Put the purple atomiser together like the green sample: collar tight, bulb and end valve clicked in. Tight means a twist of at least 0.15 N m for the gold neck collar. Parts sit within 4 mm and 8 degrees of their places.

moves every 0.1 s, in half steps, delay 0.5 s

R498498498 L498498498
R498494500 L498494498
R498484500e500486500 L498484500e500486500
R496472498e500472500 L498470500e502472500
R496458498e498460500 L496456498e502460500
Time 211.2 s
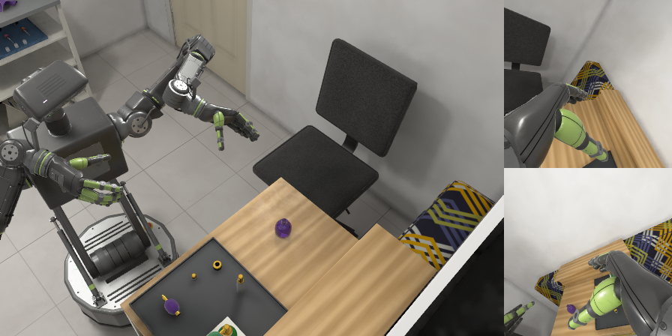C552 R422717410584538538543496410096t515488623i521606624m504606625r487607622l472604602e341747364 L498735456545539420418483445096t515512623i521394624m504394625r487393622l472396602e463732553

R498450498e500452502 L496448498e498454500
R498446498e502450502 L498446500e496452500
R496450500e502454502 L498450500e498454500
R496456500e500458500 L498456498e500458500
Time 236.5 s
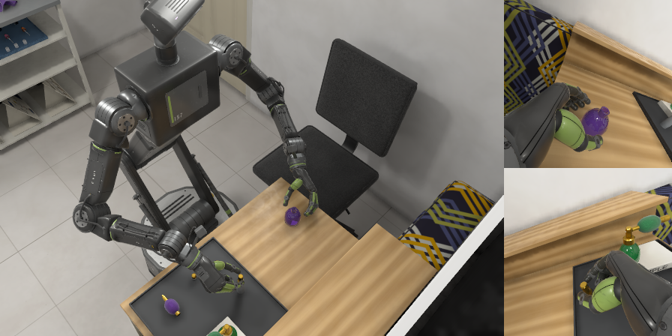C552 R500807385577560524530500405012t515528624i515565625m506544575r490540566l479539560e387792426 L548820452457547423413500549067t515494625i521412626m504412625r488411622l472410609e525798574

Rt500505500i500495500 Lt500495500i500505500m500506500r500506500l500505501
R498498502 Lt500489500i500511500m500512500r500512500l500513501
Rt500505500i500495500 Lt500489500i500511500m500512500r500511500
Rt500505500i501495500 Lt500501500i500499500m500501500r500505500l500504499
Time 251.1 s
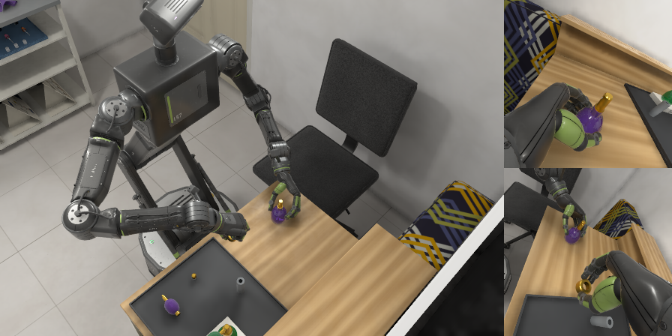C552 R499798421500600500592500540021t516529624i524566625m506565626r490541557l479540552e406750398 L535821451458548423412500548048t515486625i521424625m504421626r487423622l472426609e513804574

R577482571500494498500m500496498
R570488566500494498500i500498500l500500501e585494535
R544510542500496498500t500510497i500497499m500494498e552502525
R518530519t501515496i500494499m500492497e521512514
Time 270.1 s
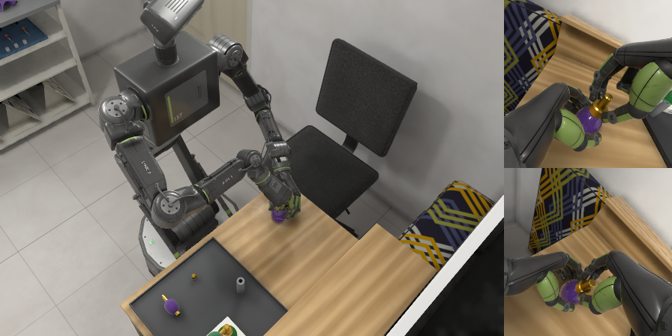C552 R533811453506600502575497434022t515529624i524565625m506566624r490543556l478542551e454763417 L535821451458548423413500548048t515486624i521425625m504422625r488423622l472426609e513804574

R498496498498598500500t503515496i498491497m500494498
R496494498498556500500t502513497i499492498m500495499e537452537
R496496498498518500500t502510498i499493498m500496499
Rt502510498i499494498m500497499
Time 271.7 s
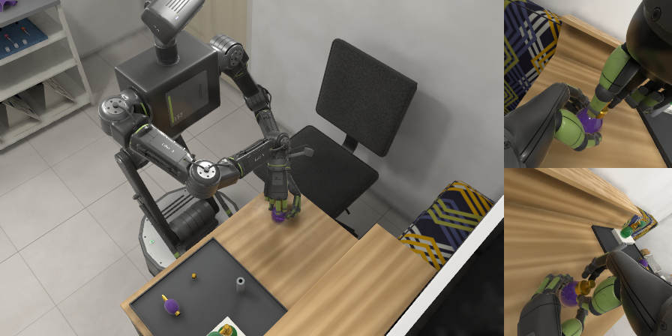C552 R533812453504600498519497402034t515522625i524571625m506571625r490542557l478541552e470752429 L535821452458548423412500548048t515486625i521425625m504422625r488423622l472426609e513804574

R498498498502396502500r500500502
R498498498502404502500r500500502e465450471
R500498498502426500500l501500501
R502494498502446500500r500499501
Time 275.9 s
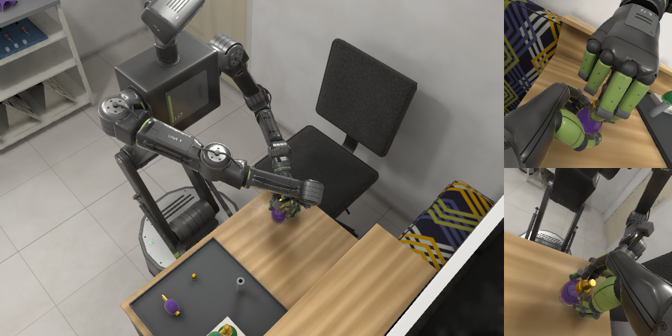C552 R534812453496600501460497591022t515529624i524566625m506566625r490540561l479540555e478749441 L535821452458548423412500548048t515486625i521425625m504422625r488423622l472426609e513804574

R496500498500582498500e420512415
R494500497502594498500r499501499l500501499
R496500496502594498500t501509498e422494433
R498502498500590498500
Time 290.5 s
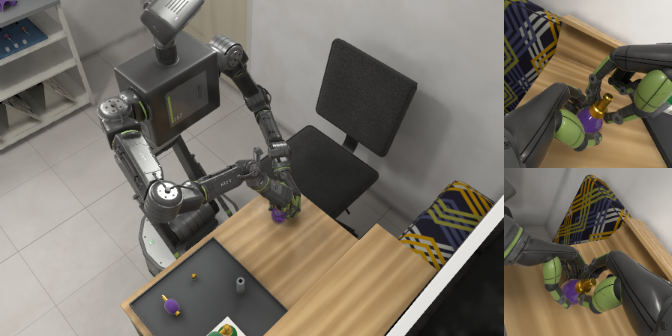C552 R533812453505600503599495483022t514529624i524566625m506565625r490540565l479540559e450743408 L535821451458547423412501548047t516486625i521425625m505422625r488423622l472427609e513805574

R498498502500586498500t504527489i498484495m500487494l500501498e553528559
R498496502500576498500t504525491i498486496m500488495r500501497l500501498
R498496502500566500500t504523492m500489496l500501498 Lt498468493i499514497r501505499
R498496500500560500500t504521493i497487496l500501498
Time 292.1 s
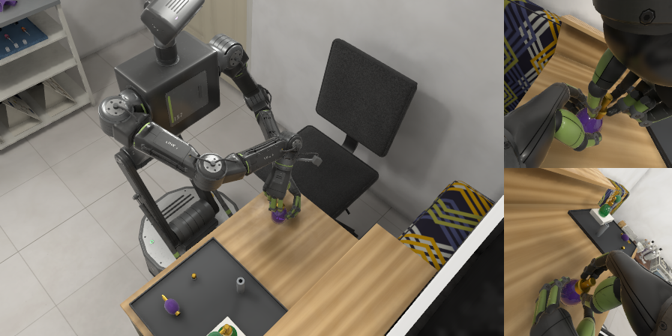C552 R533813454503600495459497409019t510530624i525566626m506564625r490542556l478542551e478754442 L535821451457547423413501549047t515486625i521425625m504422626r488423622l472427609e514804574

R500498498500432500500t500497500i500504500m500505500
R500498498500420500500t501493500i500506500m500508500r500499502l500499501e465498441
R498500498500418500500t503493500i499505499m500507500r500497503e456510440
R498500498500418500500t503495500i499502499m500504500r500499505l501498505
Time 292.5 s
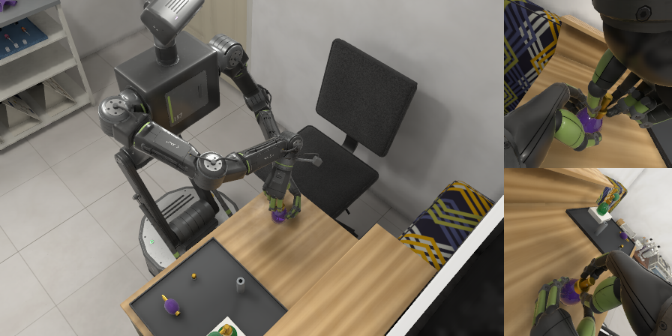C552 R533813454502600495461497408019t511530624i525566626m506563625r490543556l478542551e477754441 L535821451457547423413501549047t515486625i521425625m504422626r488423621l472427609e514804574

R498500500500424502500t503498500r500499504l501499504
R498498500500454500500r500500506l501498504
R498498500500484500500l501499503
R498498500500498500500r500500504
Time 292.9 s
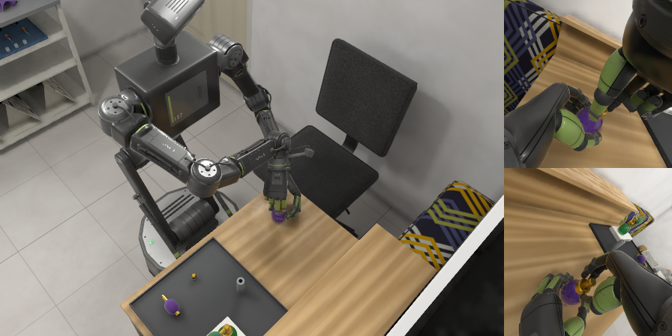C552 R534812454505600497509496401031t511525624i525571626m506570625r490542557l478541551e470753429 L535821451458547423412501548047t515486625i521425625m504422626r488423621l472427609e513804574

Rl500500502
hold
hold
R496500498t500510500i500490500m500490500l500501501
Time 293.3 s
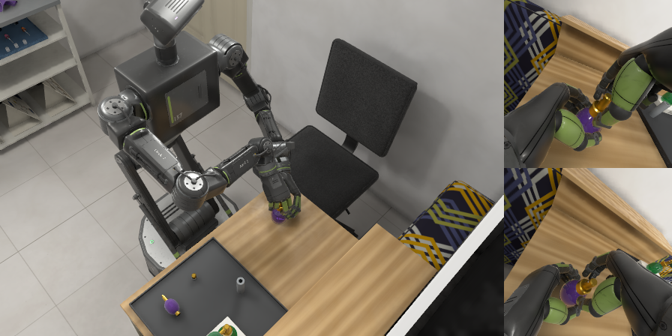C552 R533813454506600499551496414036t514521624i524572625m506572625r490540563l479539556e465751422 L535821451458547423412501548047t515486625i521425625m504422626r488423621l472427609e513804574

R496500496t501508499i499497500m500497500l500501500
Rt500503500i500498500m500497500l500500501
Rt500501500i499499500m500499500
Rt501514497i499491499m500492498r500500498l501500499
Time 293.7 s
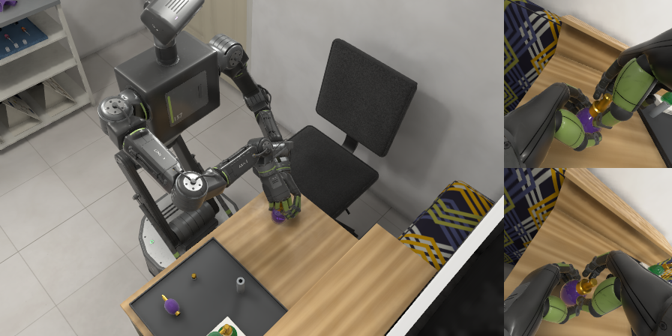C552 R533812454506600499551496414036t515521624i524572625m506572625r490540566l479538559e465751422 L535821451458547423412501548047t515486625i521425625m504422626r488423621l472427609e513804574

R498498500500502500500t503527491i498485496m499486495r500500497l501500497
R498498500500510500500t504533486i498483494m499485493
R498498500500520498500r500500497l501500497
R498498500500538498500t505532487i497482494m500485494r500500497
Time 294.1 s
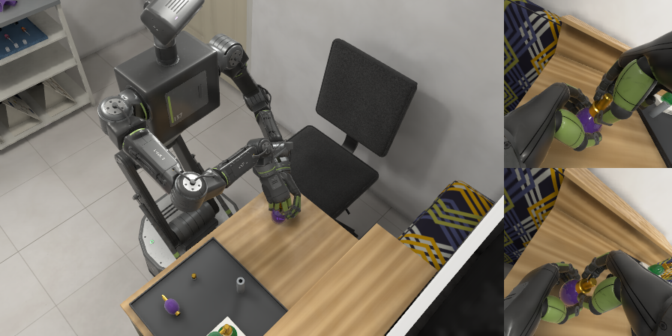C552 R533813454506600499551496414026t515527624i524568625m506567625r490540566l478539560e464751422 L535821451458547423412501548047t515486625i521425625m504422626r488423621l472427609e513804574

R498498500500552500500l501501498
R496498502500556500500t508531487r500500497l500500498
R496498502500558498500t510529488i498485495l500500498
R496498502500558498500t512526490i498487496m499486494r500501497l500500498e526512546
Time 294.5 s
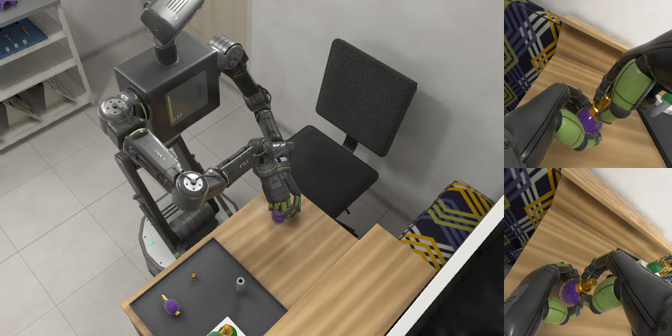C552 R533813454506600499545496411020t513530623i524565625m505564624r490540563l479539557e466752423 L535821451458547423412501548047t515486625i521425625m504422626r488423621l472427609e513804574

R496498502500558500500t512524491i498488496m500487494l500501498
R498498502500558500500t513521493i497489496m500488495r500501498e528492546
R498496502502554498500t514519494i497489497r500501498l500501499e529474538
R500496502500534498500t514518494m499490496l500501499 Lm501512497r500504500
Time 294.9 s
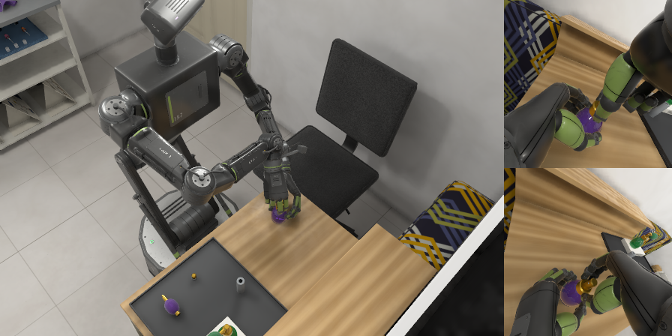C552 R534813454505600497506496400019t509531623i524564625m506565625r490540559l479539554e471757432 L535821451457547423413501549047t515486625i521425625m504422626r488423621l472427609e513804574

R500496500t515517495i496488496m499492497r499501499
Rr499502499l500501499
Rt514517495i497486496m500496499 Lt499468492r500505499
Rt510513497i498489497m500498500r500501500 Lt499475495i499511498m501510498r500504500
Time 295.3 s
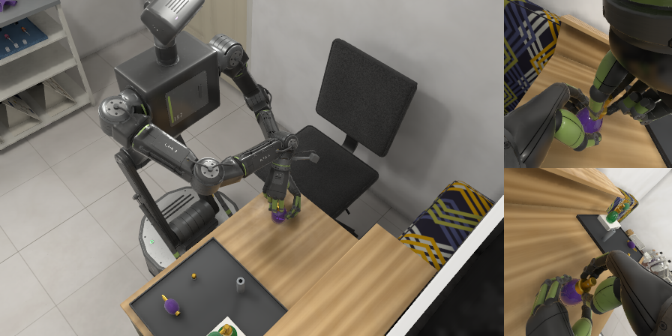C552 R533813454503600495464497407017t509532623i525565625m506563624r490541557l479540552e477755441 L535821451457547423413501549047t515486625i521425625m504422626r488423621l472427609e514804574

Rt503504499i499496499m500499500r500499500 Lt499492499i500504499m500503499r500501500
Rt499499500i500501500m500501500l500499501 Lt500501500i500499500m500499500r500499500l500499500
Rt500497500i500503500m500503500r500499500 Lt499503500i500497500m500497500r500497500l500496500
Rt501495500i500505500m500506500 Lt499505500i499496500m500496500r500495500l500494500
Rt503482501i500515500m500518501r500499502l501499504 Lt499510500i499489500m500490500r500490500l500484500
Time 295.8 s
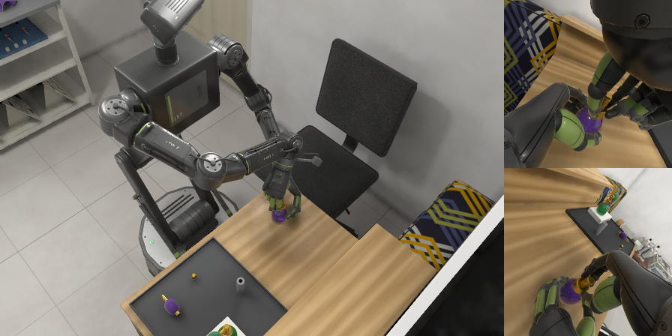C552 R533813454502600495459496409016t511532623i524567626m506560624r490543556l478542551e478755442 L536821451457547423413501549048t516485625i521424625m505421626r487423622l472427609e514804574

Rt504484501i499511500m501522501r500499506l501499503 Lt500507500i499489500m500492500l499486500
Rm501515501r500499505l501499506 Li500493500m500496500l499490499
Rm501504500 Lt500500499i500499500l500497499
Rt501499500r500500502l501500504 Lt500499500i500502500m499501500
R498494500t501500500m500498500r500500502l500500502 Ll501500500
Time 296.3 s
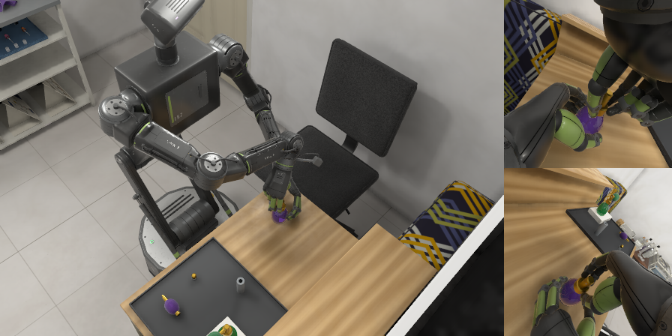C552 R534813454503600495459496409025t511527623i524571626m506565624r490542556l478541551e478755442 L535822451457548423413500548056t515490625i521419625m505417626r487418622l472422609e513804574

R498474500502500500500r500500502 Ll500501500
R496448498504500502500r500500502l500500501
R489424493506496503500r500500502
R480414482506486503500r500500502e492412457 L498496500
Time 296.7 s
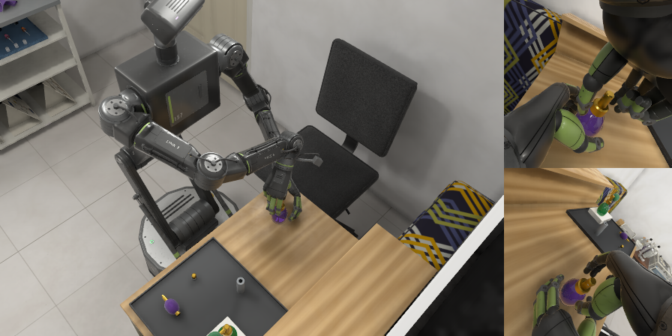C552 R534813454503600495459496409053t514513624i523581626m507582625r490541562l478539557e478755442 L535822452458548423412500548069t515495624i521411625m505411626r487411622l472409609e513804574

R460438457504466504500e463430425 L501482506
R438470437502448504500e435444401 L505466514l500501501
R427492424500440502500e415446397 L507456515
R425502422500438502500e401458402 L510456519l500500501
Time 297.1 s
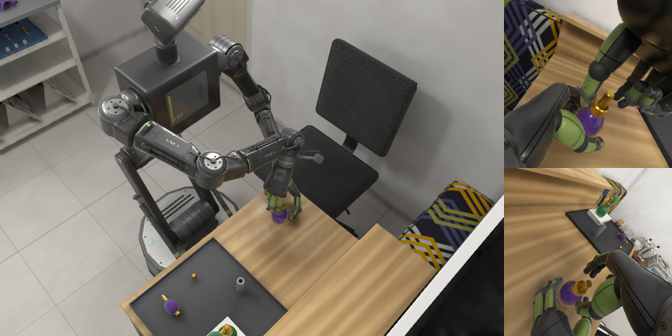C552 R533805454502600497460498408052t515513624i523581626m507580625r490541564l478539559e478745439 L535822452458548423412500548067t515494625i521412625m504412626r487411622l473410609e513804574

R423504427500438502500e388468412 L514454521502500500500
R425502428500438502500e374482419 L520456520
R423502429500438502500e355496427 L520462518502502498500
R425502424500438502500e344494442 L515468513502502498500
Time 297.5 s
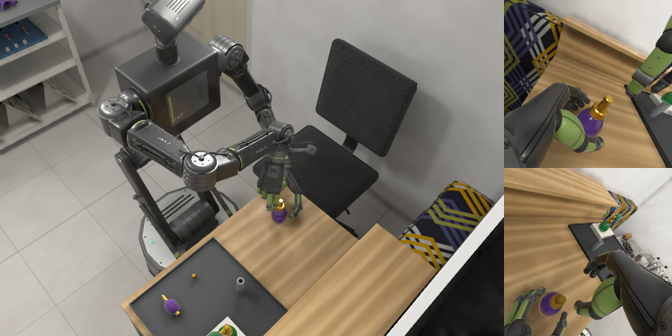C552 R524795443501600499488499401052t515513624i523581626m507580625r490541566l478539560e465731419 L536818453458548423412500548067t515494625i521412625m504412626r487411622l472410609e515803576

R423506425500438502500e334496459 L507486505
R423502427500438502500e333494479
R423504427500438502500
R425504428502440502500
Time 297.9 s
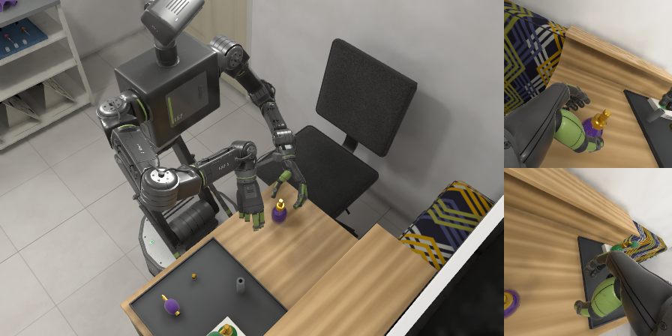C552 R508796427500600499535499406052t515513624i523581626m507580625r490541566l478539560e438726401 L540808458458549423412500548067t515494625i521412625m504412626r487411622l473411609e520799580

R432502436502444500500
R441502443500450500500 L500498502
R447502446500454500500
R451502450500456502500
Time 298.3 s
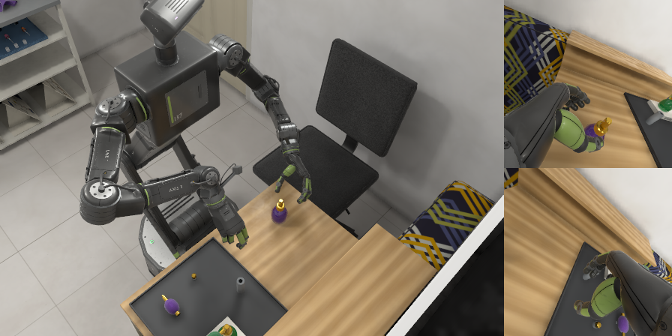C552 R491797411500600499574500433052t515513624i523581626m506580625r490541566l478539560e402726396 L542806459458550424413500549067t515494625i521412625m504412626r487411622l473411609e522798581

R452500454500458502500
R452500454500458500500
R450502452500454500500e477524508
R445502451500452500500e486528503
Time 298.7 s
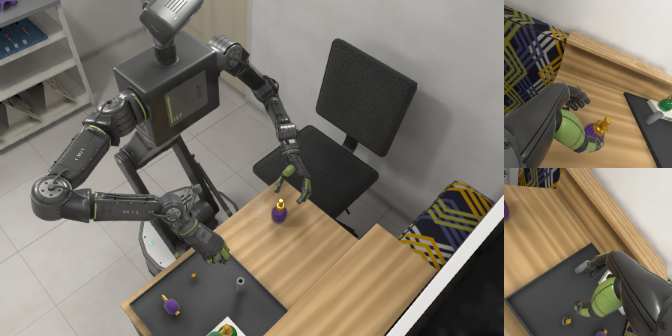C552 R477798397500600500594500467052t515513624i523581626m506580625r490541566l478539560e380727401 L541806459457550424413500549067t515494625i521412625m504412626r487411622l473411609e522798581

R441502445500448500500e500522498
R434500436500442500500e515516493 Le502502500
R439512441500436500500
R454534456500436500500
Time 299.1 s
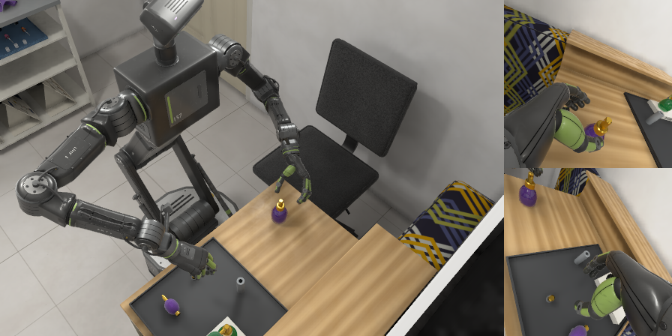C552 R467798385500600500600500498052t515513624i523581626m506580625r490541566l478539560e373730404 L542806459457550424413500549067t515494625i521412625m504412626r487411622l473411609e522798581

R474548474500446500500
R491548491498460500500
R498532502498476500500
R498512504498490502500
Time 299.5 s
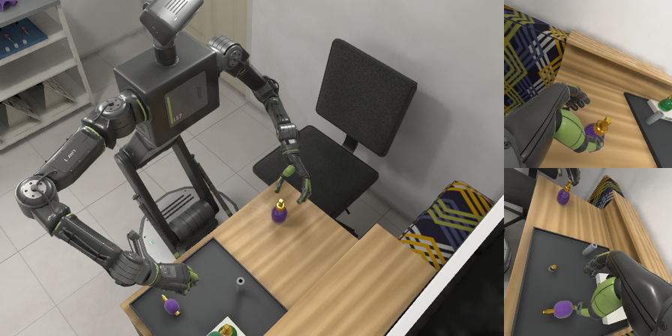C552 R453800371500600500593500537052t515513624i523581626m506580625r490541566l478539560e376734403 L542806459458550424413500549067t515494625i521412625m504412626r487411622l473411609e522798581

hold
R500498502
hold
Lt500485500i500513500m500512500r500513500l496497499
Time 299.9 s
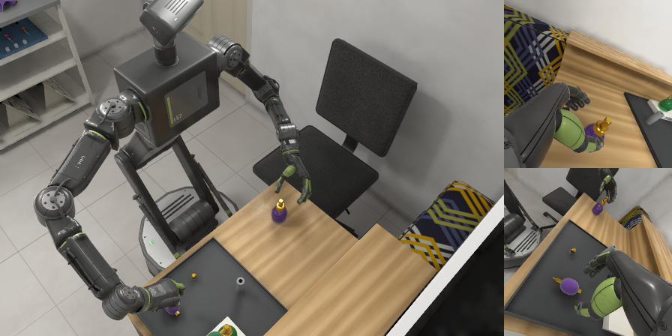C552 R449810366501600500574499568052t515513624i523581626m506580625r490541566l478539560e385739399 L542806459457550424413500549067t515494625i521412625m504412626r487411622l473411609e522798581

Lt498477501i502506502m499508502r498511501l497512503
Lt498478501i503507502m499508502r497510501l498514503
Lt500480499i502507501m500508501r499509501l499514502
Lt502484498i500509500m500510500r500510500l498509501
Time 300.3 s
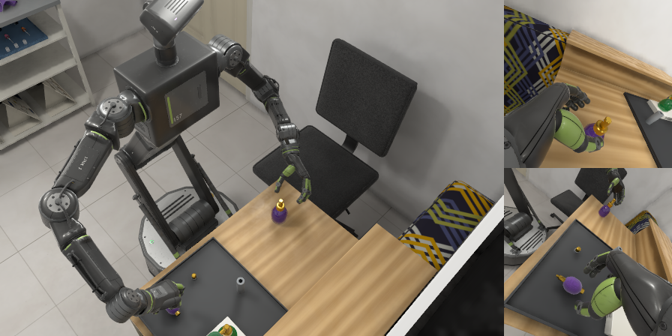C552 R448811366500600500572500569052t515513624i523581626m506580625r490541566l478539560e386739399 L541806459458550424413500549067t515494625i521412625m504412626r487411622l473411609e522798581

Li499509500m501510499r501510499l499509500
Li499509500m501510499r501511499l500508500
Li499509500m501510499r501510498l500504500
Li499510498m500510498r502510498l501503499
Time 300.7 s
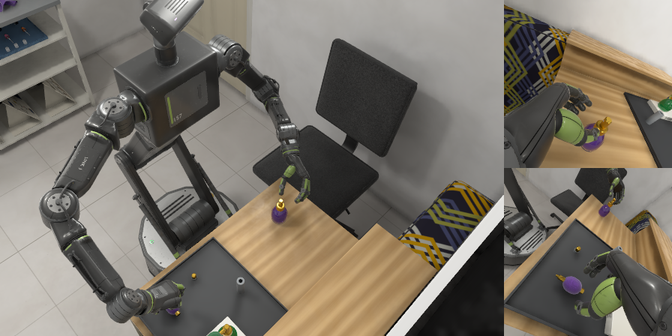C552 R448811366500600500572500569052t515513624i523581626m506580625r490541566l478539560e386739399 L542806459457550424413500549037t513472626i523421627m503421628r485423623l470423612e522798581

Li499512497m500511497r502509498
Li499511497m500509497r501506499l501502499
Ll502504499
Ll502505499
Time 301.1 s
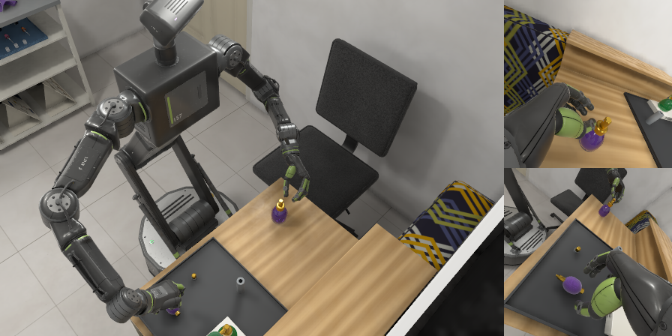C552 R448811366500600499572500569052t515513624i523581626m506580625r490541566l478539560e386739399 L542806459457550424413500549011t515459624i522433627m504434627r486437622l469434613e522798581

R503506506t500504500i500498500m500498500 L496498498500504500500l502504499
R505522510500498500500t501515498i500493499m500493499r500500498l501500498 L491498493500510500500i500501500l501503499
R509538513t500507500i500497500m500497500r500499500l501500500 L491498487500514500500l501502499
R511548513t501517497i499491498m500491498r500500498l500500498 L489500487500516500500l501502499
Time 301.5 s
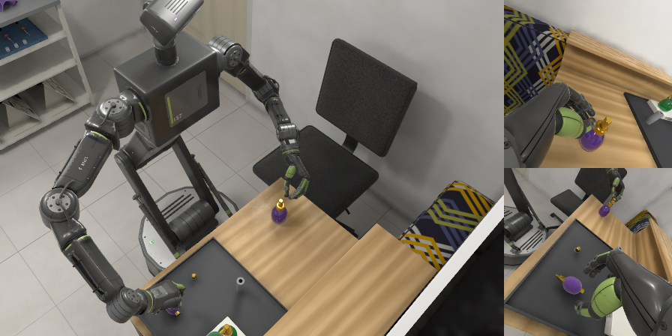C552 R448811366500600499572500569052t515513624i523581626m506580625r490541566l478539560e386739399 L542806459457550424413500549000t516459624i521446624m504447624r488447620l470437612e522798581

R507548511t500493501i500501500m500502501r500500501l500500501 L491498491500512500500l501502498
R501540506500498500500r500500501e518510498
R498524504e516508497 Ll500501499
R500506502
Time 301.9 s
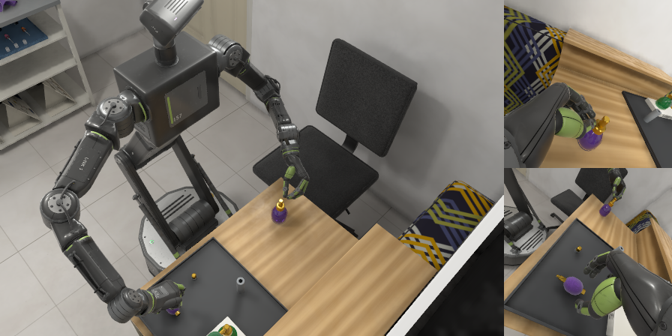C552 R449814367500600500572500570040t515522624i523576625m506576624r490540565l479539559e387741399 L540806457454550427415500553000t515459624i521447624m504448623r488448620l472442610e526796579

hold
R500496502 L500498502
hold
hold
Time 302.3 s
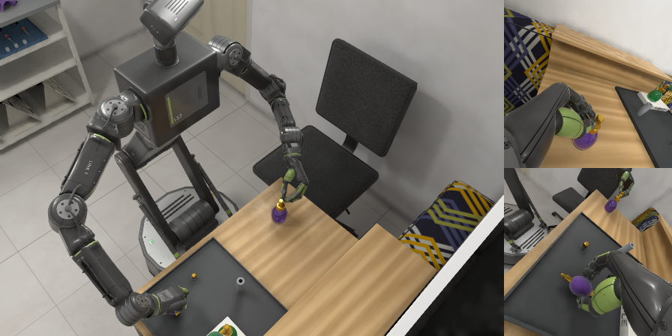C552 R450825369500600500571500570043t515519624i523576625m507577625r490540566l479539559e391744398 L539806455449550430419500559000t515459624i521447625m504448623r488448620l474445608e529794578

hold
R500496504
hold
R500496504
hold
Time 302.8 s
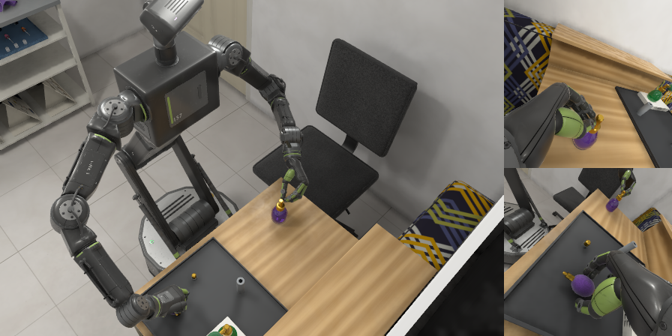C552 R450825369500600500571500570045t515516624i523577625m507577625r490540566l479539560e391744398 L539806455449550430419500559000t515459624i521447625m504448623r488448620l473445608e529795578

hold
Rt500507500i500494500m500494500
Rt500513500i500488500m500488500
Rm500488500
Rt500503499i500500499m500500499
Rt501509498i499498499m500499498r500501498l500500498
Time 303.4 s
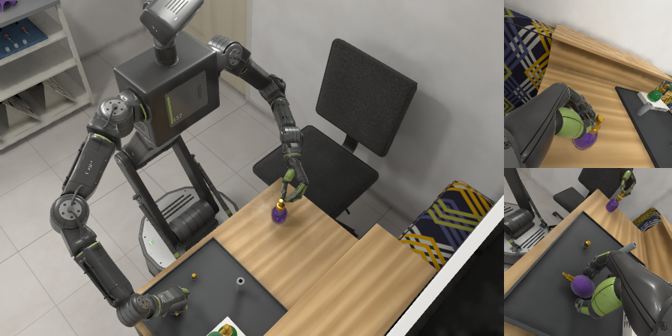C552 R451825369500600500571500570046t515516624i523577625m507577625r490540566l479539560e391744398 L539806455449550430419500559000t515459624i521447625m504448623r488448620l473445608e529795578

Rt501516495i499495498m499496497r500500497
Rr500500497l501500497
Rt501516496i499490498m500491498r500500497
R500492504500502500500r500500497l501501498
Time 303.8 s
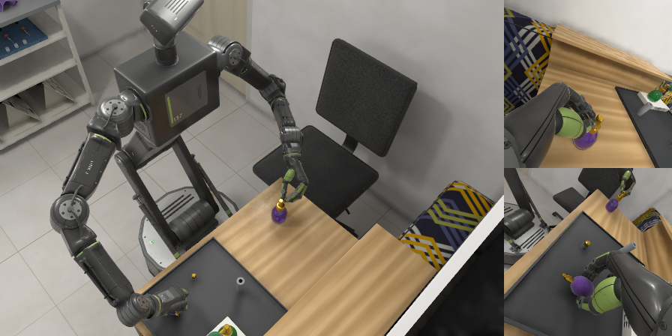C552 R451825369500600500571500570033t515522625i524570626m507570626r490540566l479539560e391744398 L539806455449550430419500559000t515459624i521447625m504448623r488448620l473445608e529795578

R500470504500506500500r500500497l501500498
R500444504500514500500r500500497l500500498
R505418508498522500500
R516406519498530500500r500501497l500500498
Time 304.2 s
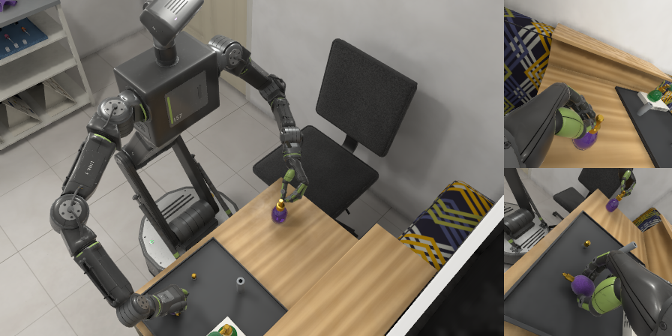C552 R450825369500600500571500570031t515525624i523572625m506571625r490540562l479539557e391744398 L538806455449550430419500559000t515459624i521447625m504448623r488448620l473445608e529795578

R538426543500540500500e451466516
R558458565500548500500e463474513
R571482578500550500500r499501499l500501499
R573494580500550498500
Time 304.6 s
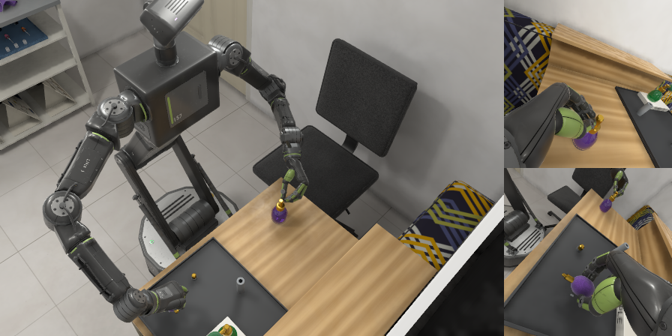C552 R451814370500600500578501563031t515524624i523571625m507570625r490540559l479540554e384740400 L539806455449550430419500559000t515459624i521447625m504448623r488448620l473445608e529795578

R567496574500546498500
R560496569500540498500t502517496r500501499l500501499
R558498565500538498500
R556498563500538500500
